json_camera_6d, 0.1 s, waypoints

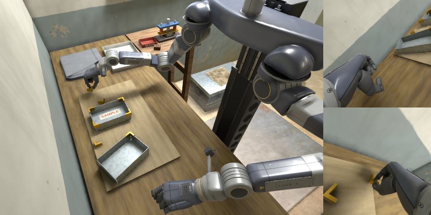R -406 -120 1093, -19 69 70, -98 -11 -15, 0, tips 15 37 124, 17 55 126, 7 44 69, -10 40 62, -21 40 56. L 11 291 595, -34 66 67, 94 19 29, 14, tips 18 -26 106, 17 -68 108, 6 -44 74, -10 -40 66, -21 -39 59. Base. Camera 761, 0 -69 -72
{"right": {"position": [-0.406, -0.120, 1.093], "rotation": [0.027, 0.712, -0.702, -0.982, -0.112, -0.152], "gripper": 0.000, "thumb": [0.015, 0.037, 0.124], "index": [0.017, 0.055, 0.126], "middle": [0.007, 0.044, 0.069], "ring": [-0.010, 0.040, 0.062], "little": [-0.021, 0.040, 0.056]}, "left": {"position": [0.011, 0.291, 0.595], "rotation": [-0.064, -0.724, 0.687, 0.938, 0.192, 0.289], "gripper": 0.014, "thumb": [0.018, -0.026, 0.106], "index": [0.017, -0.068, 0.108], "middle": [0.006, -0.044, 0.074], "ring": [-0.010, -0.040, 0.066], "little": [-0.021, -0.039, 0.059]}, "base": [0.000, 0.000, 0.000]}

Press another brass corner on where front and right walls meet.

{"right": {"position": [-0.399, -0.137, 1.063], "rotation": [0.027, 0.712, -0.701, -0.982, -0.112, -0.152], "gripper": 0.001, "thumb": [0.017, 0.051, 0.119], "index": [0.019, 0.041, 0.120], "middle": [0.007, 0.044, 0.067], "ring": [-0.010, 0.040, 0.059], "little": [-0.021, 0.040, 0.055]}, "left": {"position": [0.011, 0.292, 0.595], "rotation": [-0.064, -0.724, 0.686, 0.938, 0.192, 0.289], "gripper": 0.014, "thumb": [0.017, -0.027, 0.106], "index": [0.018, -0.067, 0.108], "middle": [0.006, -0.044, 0.074], "ring": [-0.010, -0.040, 0.066], "little": [-0.021, -0.039, 0.060]}, "base": [0.000, 0.000, 0.000]}
